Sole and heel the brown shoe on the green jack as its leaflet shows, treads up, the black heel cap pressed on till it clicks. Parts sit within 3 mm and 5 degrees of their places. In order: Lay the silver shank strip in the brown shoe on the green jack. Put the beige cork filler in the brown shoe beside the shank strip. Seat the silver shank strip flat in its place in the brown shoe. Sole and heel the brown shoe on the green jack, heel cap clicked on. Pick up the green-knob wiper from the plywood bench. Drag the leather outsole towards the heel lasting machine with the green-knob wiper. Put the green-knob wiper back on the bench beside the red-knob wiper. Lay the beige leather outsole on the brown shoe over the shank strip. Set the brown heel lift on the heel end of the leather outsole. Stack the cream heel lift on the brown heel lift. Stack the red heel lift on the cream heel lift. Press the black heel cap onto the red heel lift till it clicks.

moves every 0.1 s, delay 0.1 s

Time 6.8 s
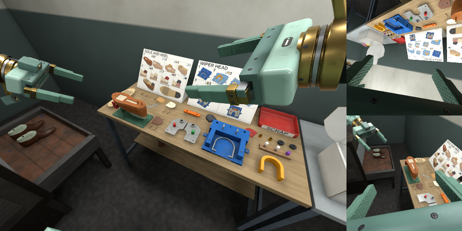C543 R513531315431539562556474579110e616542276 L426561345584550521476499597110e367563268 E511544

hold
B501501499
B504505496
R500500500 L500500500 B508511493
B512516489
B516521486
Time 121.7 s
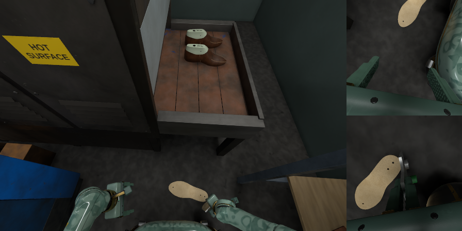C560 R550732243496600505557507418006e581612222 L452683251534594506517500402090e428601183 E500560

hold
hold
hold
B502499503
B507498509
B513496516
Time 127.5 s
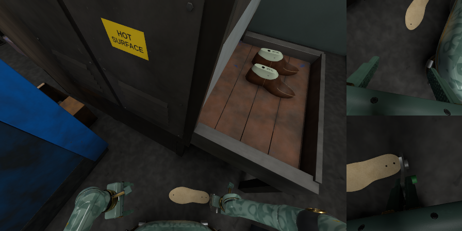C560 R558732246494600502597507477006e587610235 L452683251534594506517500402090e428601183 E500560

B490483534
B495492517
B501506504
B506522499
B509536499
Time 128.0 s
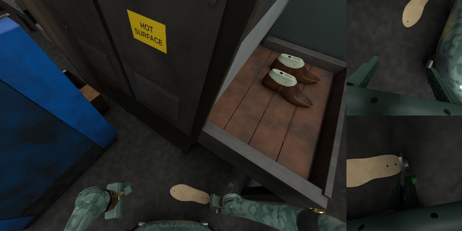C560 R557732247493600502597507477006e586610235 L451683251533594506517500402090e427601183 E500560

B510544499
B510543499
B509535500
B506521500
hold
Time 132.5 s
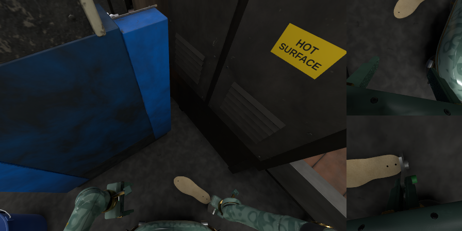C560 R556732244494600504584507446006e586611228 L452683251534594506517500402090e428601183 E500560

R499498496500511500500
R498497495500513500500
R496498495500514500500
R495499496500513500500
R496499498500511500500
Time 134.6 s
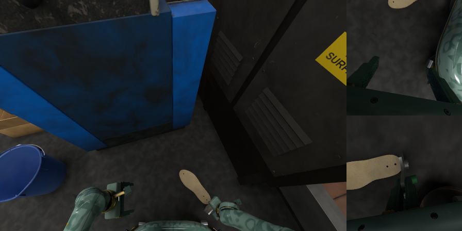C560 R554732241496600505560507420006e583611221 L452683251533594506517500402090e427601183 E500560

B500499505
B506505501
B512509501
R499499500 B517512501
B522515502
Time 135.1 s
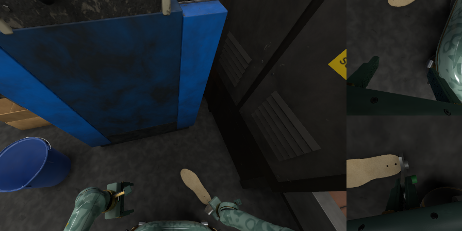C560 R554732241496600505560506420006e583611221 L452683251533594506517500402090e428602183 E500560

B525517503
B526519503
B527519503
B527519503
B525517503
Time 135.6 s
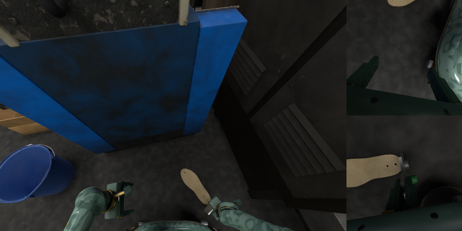C560 R554732241497600505560506420006e583612221 L452683251534594506517500402090e428602183 E500560

B521515502
B517512502
B512508502
B507504501
hold
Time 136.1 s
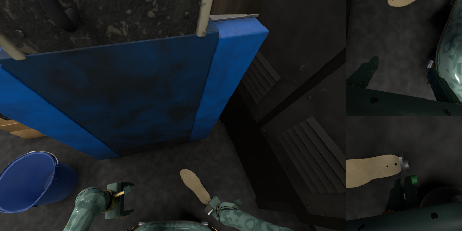C560 R554732240497600505560506420006e583611220 L452684251534594506517500402090e428601182 E500560

hold
R500499500500501500500
R500499499500506500500
R500498497500511500500
R501498495500515500500
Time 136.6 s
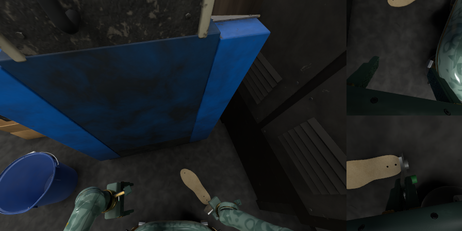C560 R554732241497600505557506418006e582612220 L452683251533594506517500402090e428601183 E500560

R501498496501517501500
R500498497501517501500
R499498498500518500500
R499498499500518500500
R499498499500518500500
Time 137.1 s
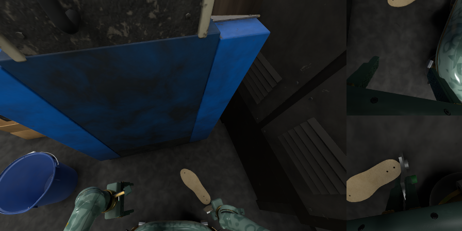C560 R554732239498600507528507404006e580612215 L452683251534594506517500402090e428601183 E500560

R500499500500516500500
R500499500500513500500
R499499500500507500500
R499498500500502500500
hold
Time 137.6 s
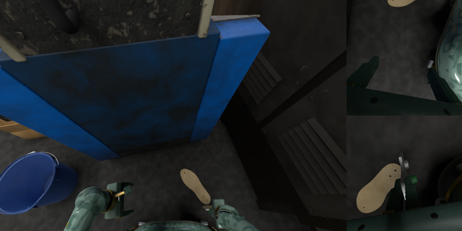C560 R553732239500600507502507400006e577612212 L452683251534594506517500402090e428601183 E500560

hold
R500499500
hold
B500501500
B501507500
B502516500
B503519500
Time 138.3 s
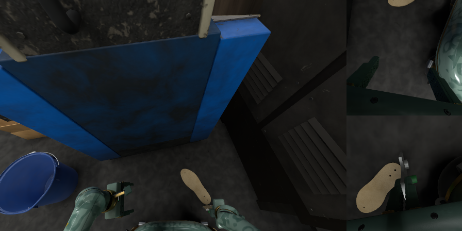C560 R553732239500600507502507400006e577612212 L452683251533594506517500402090e427601183 E500560

B502512500
B504498506
B509485518
B516475530
B521469538
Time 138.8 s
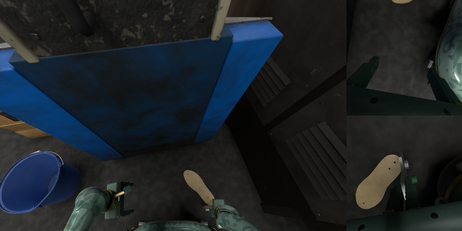C560 R554732239500600507502507400006e578612213 L452684251534594506517500402090e429602183 E500560

B522467541
B520470537
B515477528
B508487515
hold
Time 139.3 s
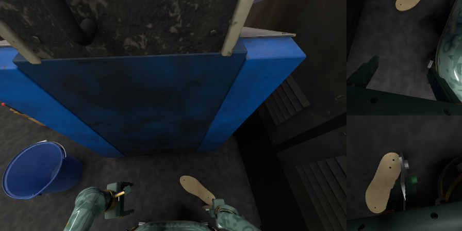C560 R553732238500600507502507400006e577612211 L452683251533594506517500402090e427601182 E500560

hold
hold
R503499499500495500500
R505499499500490500500
R508499499500486500500
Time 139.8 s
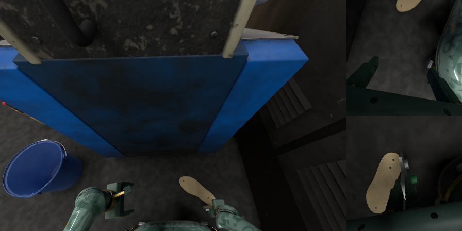C560 R554732238500600507505507400006e578612212 L452683251534594506517500402090e428601183 E500560

R508498498500484500500
R509498497500484500500
R508498498500484501500
R509498500500484500500
R508498500500484500500
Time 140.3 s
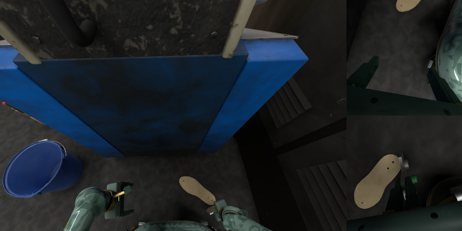C560 R558732238497600506534507406006e584611215 L452683251534594506517500402090e428601183 E500560

R507499502500484500500
R508499503500484500500
R508498504500484500500
R507498504500484500500
R506499504500486500500
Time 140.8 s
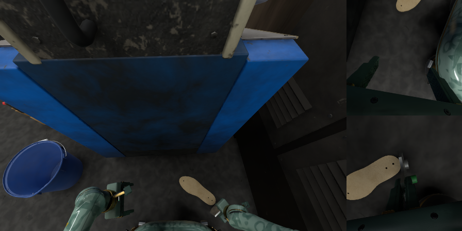C560 R563732239496600505561507421006e588610220 L452683251533594506517500402090e428601183 E500560

R505499502500489500500
R504499501500494500500
hold
hold
hold
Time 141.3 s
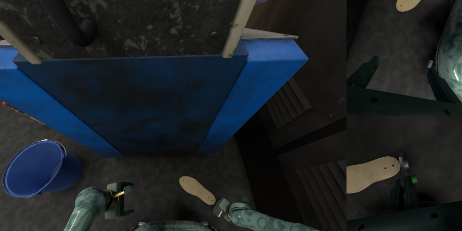C560 R565732240495600505574507433006e590609224 L452683251534594506517500402090e428601183 E500560

R497497500500499501500
R495496501
hold
hold
R499499500
hold
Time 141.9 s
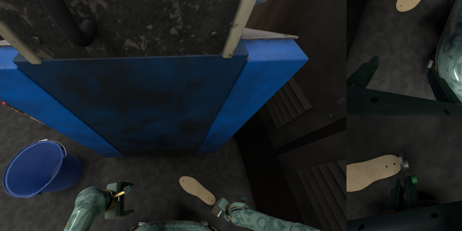C560 R564731240495600505574507433006e590609224 L452683251534594506517500402090e428601183 E500560

hold
hold
B498497506
B493491520
B488483534
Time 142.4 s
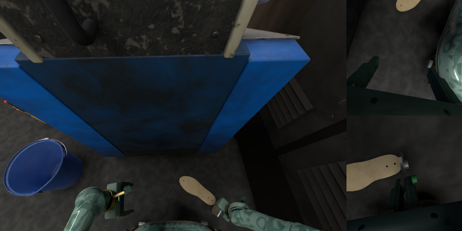C560 R564731240495600504574507433006e590609224 L452683251534594506517500402090e427601183 E500560

R500498500 B485480540
B487483534
B494491519
B501500506
B507508501
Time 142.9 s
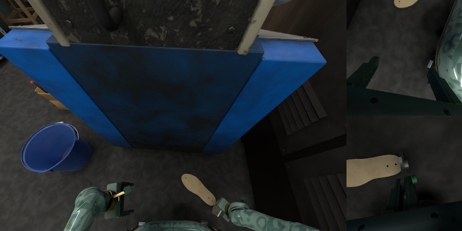C560 R563731240494600505574507433006e590609224 L452683251533594506517500402090e427601183 E500560

B513514500
B518520500
B522525501
B525528501
B527529501
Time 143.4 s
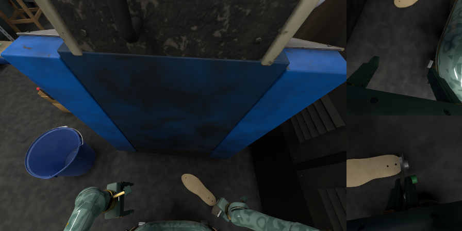C560 R563731240495600505574507433006e592609223 L452683251533594506517500402090e429601181 E500560

B527529501
B525528501
B521524501
B517519501
B512513501
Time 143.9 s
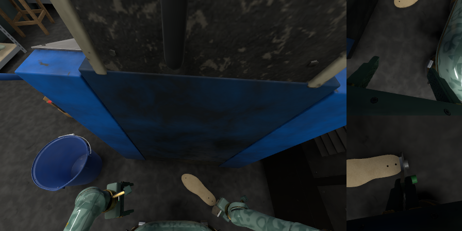C560 R564731240495600504574507433006e591609223 L452684251534594506517500402090e429601182 E500560

B506506500
hold
hold
hold
R502499502500495500500
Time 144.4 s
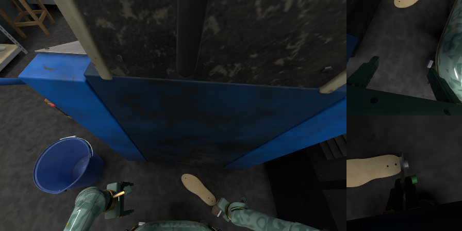C560 R563731240494600505574507433006e590609224 L452683251534594506517500402090e428601183 E500560

R503499504500490500500
R504499505500487500500
R505499505500485500500
R506498505500484500500
R506498505500484500500
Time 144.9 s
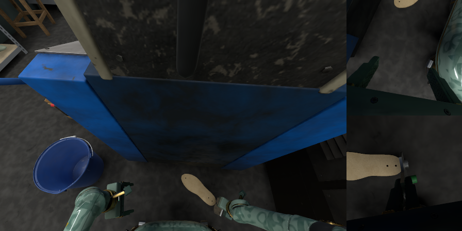C560 R565732242494600503587507452006e591609229 L452683251533594506517500402090e428601183 E500560

R505498506500484500500
R505499506500484500500
R504499506500484500500
R502498507500484500500
R502498508500484500500
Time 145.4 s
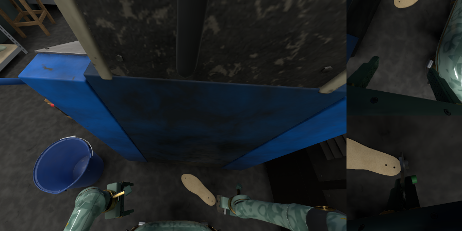C560 R568732246493600501598507481006e592607236 L452683251533594506517500402090e428601183 E500560

R502499508500484500500
R502499507500485500500
R501499507500485500500
R502499506500486500500
R501498505500488500500
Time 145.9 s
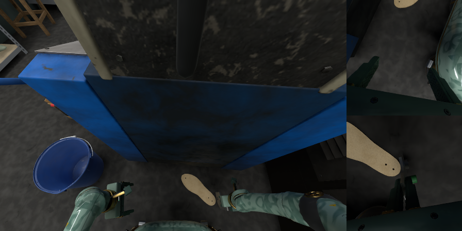C560 R569732250493600499599507511006e590607244 L452683251533594506517500402090e428601183 E500560

R501498503
R500498501500498500500
hold
hold
hold
B497504500
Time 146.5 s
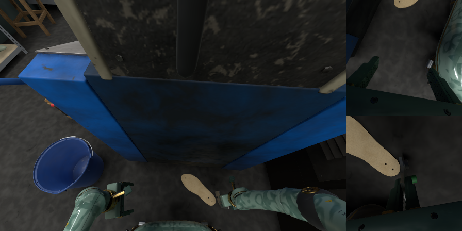C560 R569732251494600499598507520006e590606246 L452683251534594506517500402090e428601183 E500560

B492508500
R500498500 B492507500
B496506499
B497513496
B494527491
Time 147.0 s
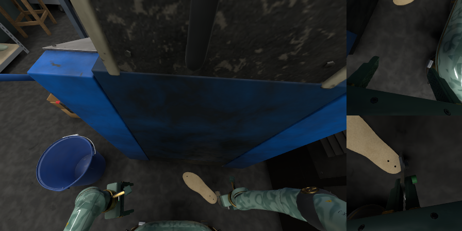C560 R569732251494600499598507519006e589606246 L452683251533594506517500402090e427601183 E500560

B491538487
B490541486
B491537487
B494526491
hold
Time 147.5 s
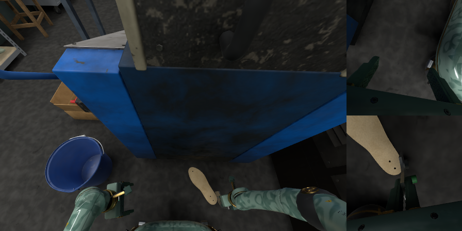C560 R569732251494600499598506519006e590606246 L452684251534594506517500402090e428602183 E500560

hold
hold
hold
R500499498500504500500
R500499495500509500500
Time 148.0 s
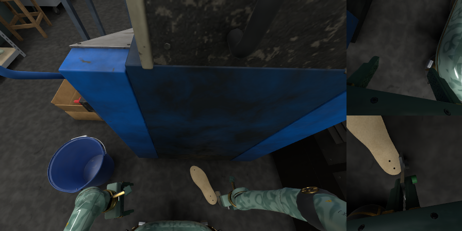C560 R569732251494600499598507519006e590606246 L452684251534594506517500402090e428601183 E500560

R501498493500513500500
R500498493500515500500
R498498494500513500500
R495498495500511500500
R492498496500508500500
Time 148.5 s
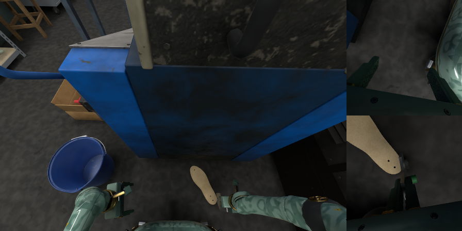C560 R569732248493600500600507497006e591607240 L452683251534594506517500402090e428601183 E500560

R489498496500507501500
R488498496500507501500
R488498496500507500500
R488499496500506500500
R487499497500506501500
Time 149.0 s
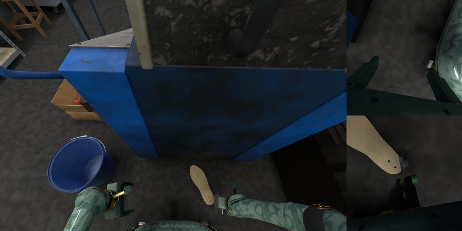C560 R564732245494600501598506482006e590608236 L452683251534594506517500402090e428601183 E500560

R488498497500507500500
R488498497500507500500
R488499497500506500500
R487499498500506500500
R487498499500507500500
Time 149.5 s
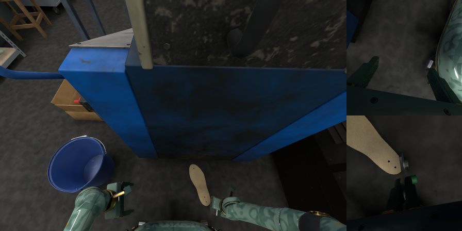C560 R557732244494600502595506470006e587610233 L452683251534594506517500402090e428601183 E500560

R487498498500507501500
R487498498500506501500
R488499500500506500500
R488499500500507500500
R487498500500507501500
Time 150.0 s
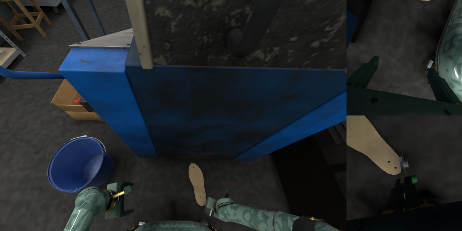C560 R550732243494600503590506458006e583611230 L452683251534594506517500402090e428601183 E500560

R487498500500506501500
R488499501501506500500
R490499500501506500500
R492498500500505500500
R495498500
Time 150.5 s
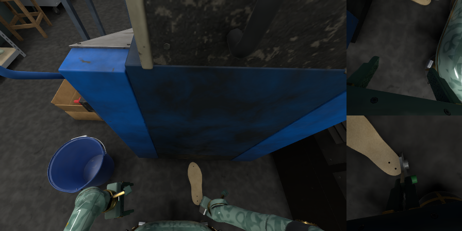C560 R544732243495600504584507447006e579613228 L452683251534594506517500402090e428601183 E500560

hold
hold
hold
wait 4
B496500500
B485501500
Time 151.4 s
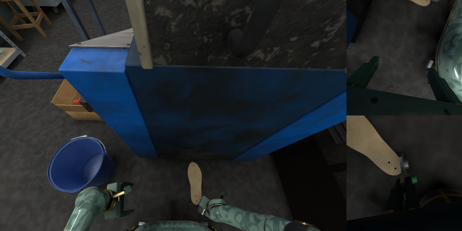C560 R542732243495600504583507445006e578613228 L452683251534594506517500402090e428601183 E500560

B473502500
B470502499
B478501499
hold
hold
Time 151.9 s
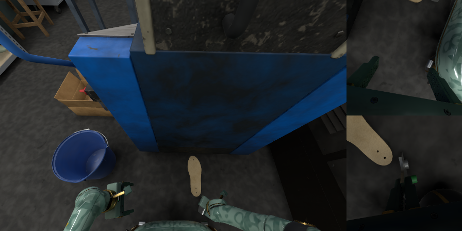C560 R542732244495600505583507445006e578613228 L452684251534594506517500402090e428602183 E500560

hold
hold
R500499504500503500500
R499499509500505500500
R499498514500507500500
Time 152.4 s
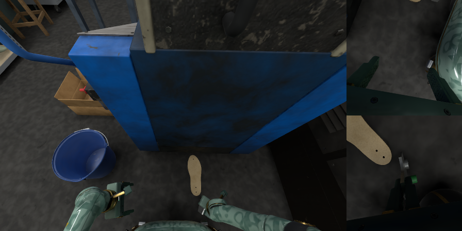C560 R542732244495600504582507444006e578613228 L452683251534594506517500402090e428601183 E500560

R499498516500509500500
R498498515500511500500
R497498512500512501500
R496498505500514501500
R495498499500516500500
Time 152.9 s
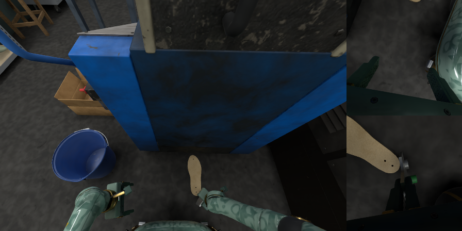C560 R541731251495600505571507430006e576613231 L452683251534594506517500402090e428601183 E500560

R493498496500517500500
R493498496500517500500
R494499498500517500500
R493499499500517500500
R492499500500517500500
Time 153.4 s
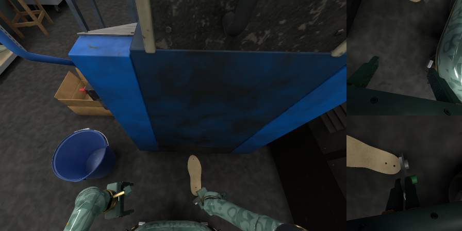C560 R538731250497600506545507411006e572614226 L452683251534594506517500402090e428601183 E500560

R493499499499517500500
R493499500499517500500
R493499501500517500500
R493499500500516500500
R494499500500514500500
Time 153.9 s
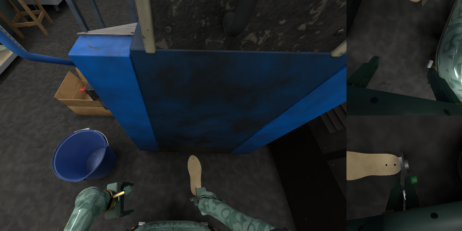C560 R534732251499600506513506401006e566615224 L452683251534594506517500402090e428601183 E500560

R496498503500509500500
R498498504500504500500
R499499506
R500499505
R500498506500500500500
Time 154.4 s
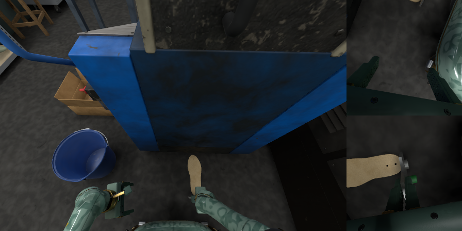C560 R532732252500600506498506400006e562615224 L452683251534594506517500402090e428601183 E500560

R500498506
R500498506
R500499505
R500499505
R500498504
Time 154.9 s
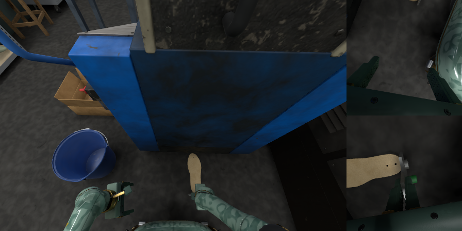C560 R532732255500600505498505400006e562615226 L452683251534594506517500402090e428601183 E500560

R500498502
hold
hold
R500499501
R500499502
R500499504
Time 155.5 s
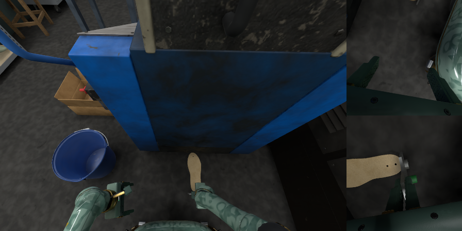C560 R533732256500600505498505400006e562615227 L452683251534594506517500402090e428601183 E500560

R500499505
R500498506
R500498506
hold
hold
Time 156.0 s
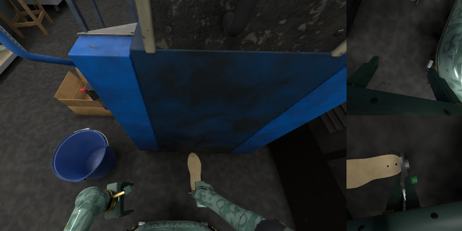C560 R533732257500600503498503400006e561615229 L452683251534594506517500402090e428601183 E500560

hold
R499497503
R499494503
R500492504
R500491504
R500490503
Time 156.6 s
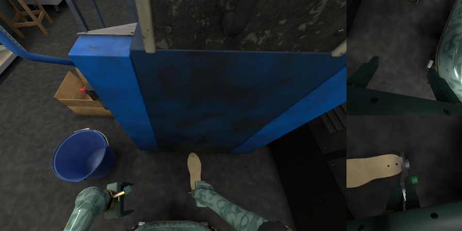C560 R532730257500600503498503400007e563615227 L452683251534594506517500402090e428601183 E500560

R500490503
R500491504
R500490504
R500490504
R500491504
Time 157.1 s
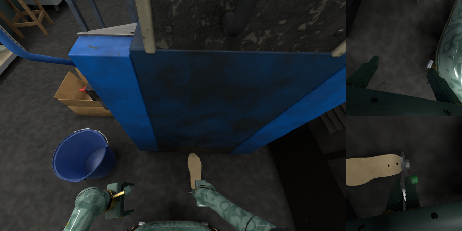C560 R533726258500600503498503400007e566615224 L452683251534594506517500402090e428601183 E500560

R500492504
R500493503
hold
hold
hold
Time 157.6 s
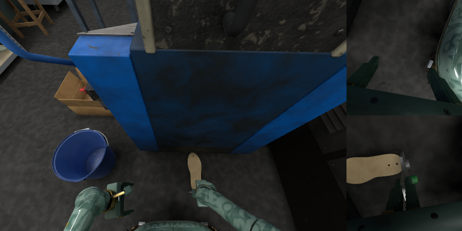C560 R532723258500600504498504400007e569615222 L452683251534594506517500402090e428601183 E500560

R502497503502500502500
R504497504502500504500
R505497504502500506500
R506497504502500506500
R507496504502500507500
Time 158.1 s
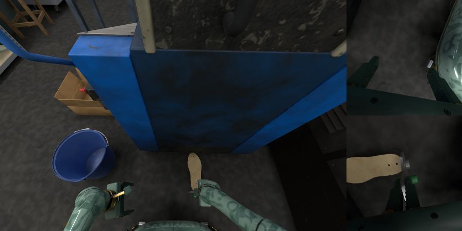C560 R534722258493600503498502400007e572614222 L452683251534594506517500402090e428601183 E500560

R507496504502500507500
R507497504502499507500
R507497504502500507500
R507497504502500507500
R507497504502500507500
